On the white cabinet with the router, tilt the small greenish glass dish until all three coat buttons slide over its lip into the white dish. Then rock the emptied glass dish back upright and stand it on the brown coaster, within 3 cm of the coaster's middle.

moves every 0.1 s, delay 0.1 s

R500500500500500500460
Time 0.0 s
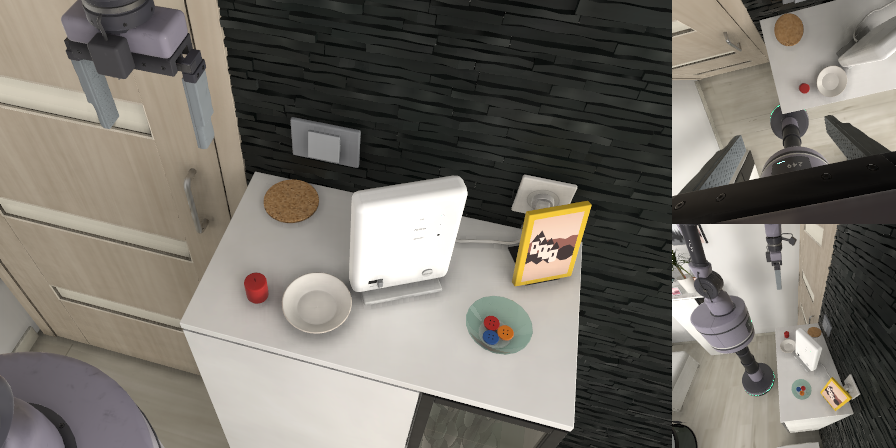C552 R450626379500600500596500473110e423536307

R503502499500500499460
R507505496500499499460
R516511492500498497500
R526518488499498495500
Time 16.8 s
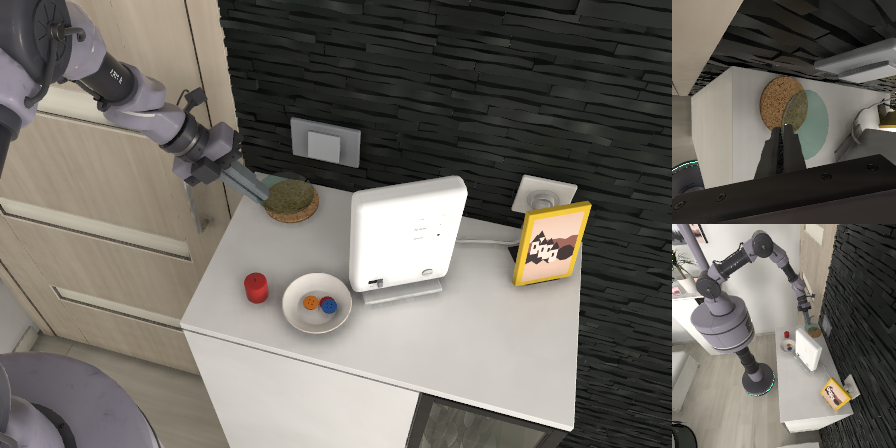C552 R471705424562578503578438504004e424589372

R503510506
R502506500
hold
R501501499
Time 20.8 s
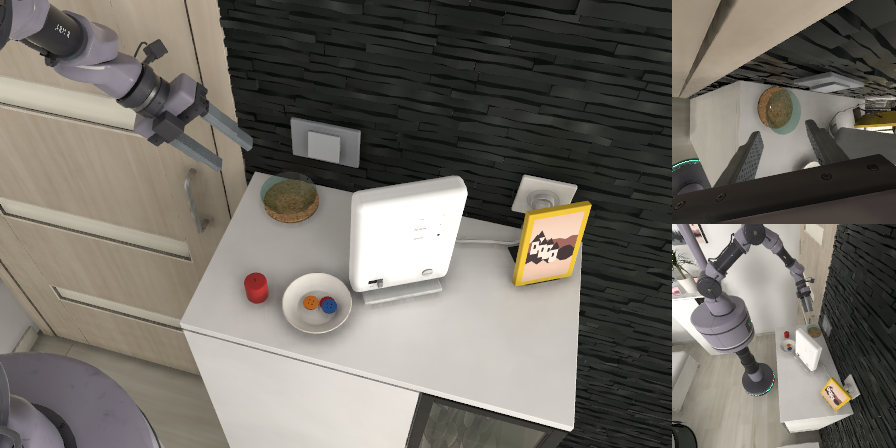C552 R461682424564577504577436505060e417574364

hold
hold
hold
hold
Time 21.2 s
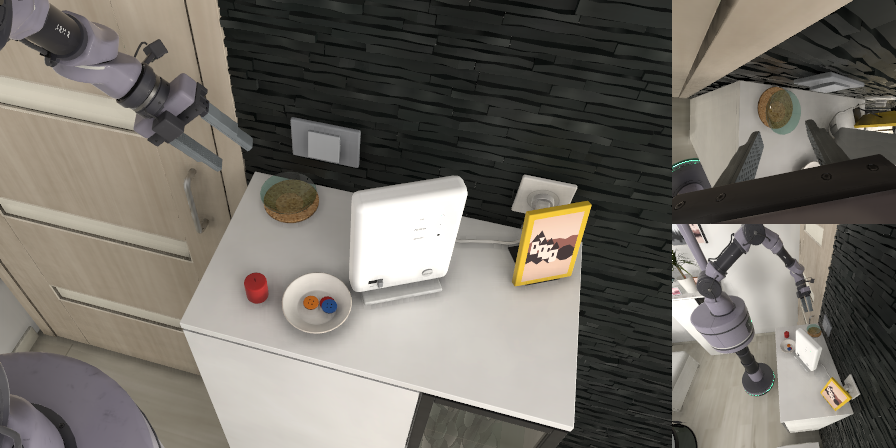C552 R461682425564577504577436505060e417574364

done
